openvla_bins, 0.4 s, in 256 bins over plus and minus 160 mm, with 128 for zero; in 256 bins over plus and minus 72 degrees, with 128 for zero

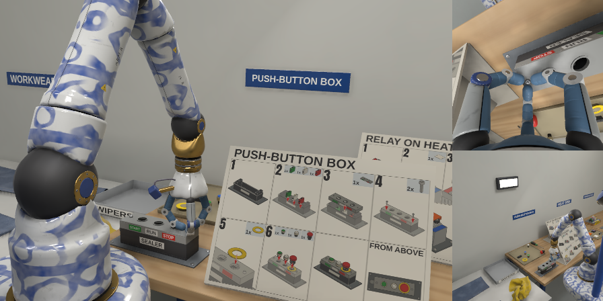R -88 187 956, -2 97 24, -21 -23 95, 13, tips 0 -15 132, 13 7 132, -12 7 132. Base. Camera 468, 3 -97 -23

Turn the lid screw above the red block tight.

128 129 128 130 49 109 23 128 129 128 128 128 128 129 128 128 128 128 128
